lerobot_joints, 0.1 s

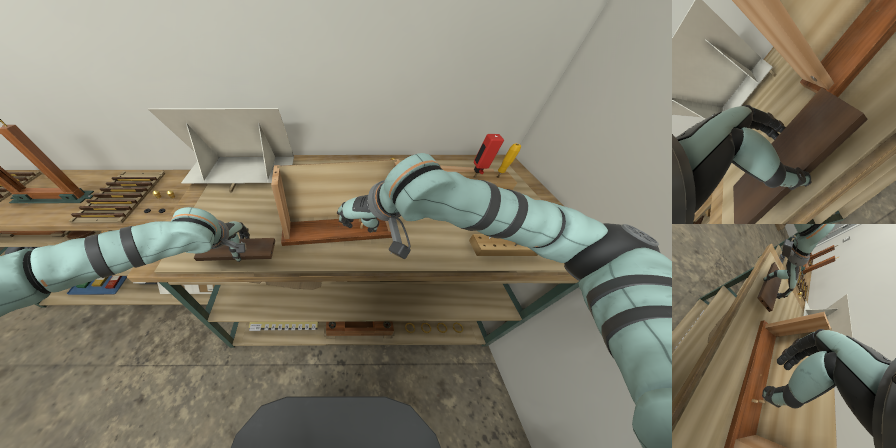R joints 67 46 -51 121 81 -92 37, 460 -52 213, 34 -19 -92, 41 91 -3, 34, tips 13 17 104, 17 62 105, 4 65 105. L joints 53 68 -62 111 60 -71 86, 507 256 75, 0 0 -100, -100 1 0, 55, tips 13 -6 105, 18 -73 106, 3 -73 105. Torso joints 290. Base. Head 0 42. Camera 118 1 579, 69 0 -73, 0 -100 0
{"right_j1.pos": 67.4, "right_j2.pos": 46.2, "right_j3.pos": -50.9, "right_j4.pos": 121.4, "right_j5.pos": 80.9, "right_j6.pos": -91.6, "right_j7.pos": 36.6, "right_grip.pos": 43, "right_thumb_x.pos": 12.9, "right_thumb_y.pos": 16.7, "right_thumb_z.pos": 104.1, "right_index_x.pos": 17.5, "right_index_y.pos": 62.3, "right_index_z.pos": 104.9, "right_middle_x.pos": 3.7, "right_middle_y.pos": 65.1, "right_middle_z.pos": 105.3, "left_j1.pos": 53.1, "left_j2.pos": 68.0, "left_j3.pos": -62.5, "left_j4.pos": 111.5, "left_j5.pos": 60.1, "left_j6.pos": -70.6, "left_j7.pos": 85.9, "left_grip.pos": 68, "left_thumb_x.pos": 13.0, "left_thumb_y.pos": -5.9, "left_thumb_z.pos": 104.8, "left_index_x.pos": 18.4, "left_index_y.pos": -72.7, "left_index_z.pos": 105.6, "left_middle_x.pos": 3.2, "left_middle_y.pos": -73.2, "left_middle_z.pos": 105.5, "t1.pos": 290.5, "forward.pos": 0.0, "left.pos": 0.0, "turn_left.pos": 0.0, "pan.pos": -0.1, "tilt.pos": 42.0}

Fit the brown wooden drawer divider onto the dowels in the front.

{"right_j1.pos": 74.8, "right_j2.pos": 40.7, "right_j3.pos": -55.1, "right_j4.pos": 122.3, "right_j5.pos": 77.6, "right_j6.pos": -100.3, "right_j7.pos": 44.1, "right_grip.pos": 48, "right_thumb_x.pos": 12.8, "right_thumb_y.pos": 13.9, "right_thumb_z.pos": 104.0, "right_index_x.pos": 17.5, "right_index_y.pos": 64.8, "right_index_z.pos": 105.1, "right_middle_x.pos": 3.7, "right_middle_y.pos": 64.4, "right_middle_z.pos": 104.9, "left_j1.pos": 53.1, "left_j2.pos": 68.1, "left_j3.pos": -62.4, "left_j4.pos": 111.6, "left_j5.pos": 60.1, "left_j6.pos": -70.6, "left_j7.pos": 85.9, "left_grip.pos": 50, "left_thumb_x.pos": 16.0, "left_thumb_y.pos": -46.0, "left_thumb_z.pos": 94.2, "left_index_x.pos": 17.0, "left_index_y.pos": -46.6, "left_index_z.pos": 101.3, "left_middle_x.pos": 3.4, "left_middle_y.pos": -56.8, "left_middle_z.pos": 102.4, "t1.pos": 290.3, "forward.pos": 0.1, "left.pos": -0.2, "turn_left.pos": 0.0, "pan.pos": -0.1, "tilt.pos": 42.0}
